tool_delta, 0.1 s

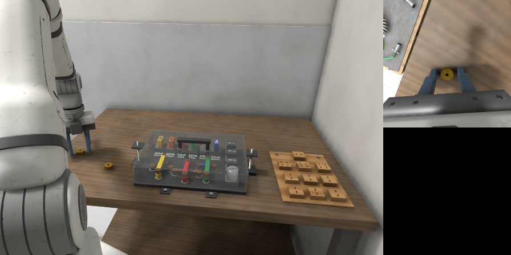R -354 445 756, 1 100 0, 89 0 45, 42. Base. Camera 458, 0 43 90, 100 -1 0

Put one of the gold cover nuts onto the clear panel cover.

R500500500500500500460 B500500500
